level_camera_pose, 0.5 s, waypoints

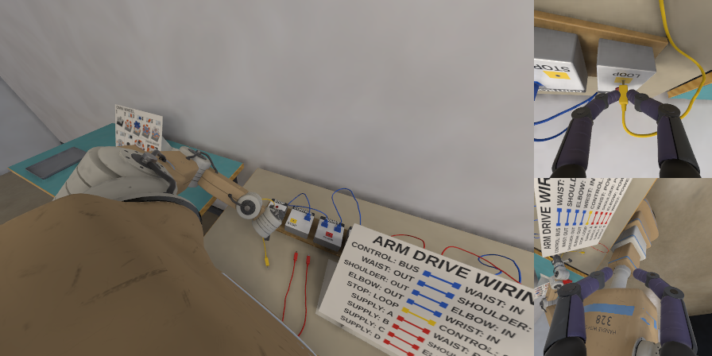R 422 246 -118, -39 91 15, 8 19 -98, 28, tips 0 -23 146, 0 22 146. L 28 619 451, 13 71 69, -98 0 18, 6, tips 0 13 145, 0 -10 146. Base. Head 50 44. Camera 1526, 0 69 72, 100 0 0
R605561220461591515508519402028t500500500i500500500 L507655363513571569402500518006t500500500i500500500 B500500500 E500500

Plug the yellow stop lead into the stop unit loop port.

L507659364513571569402500518000t500467479i500545465 E499500
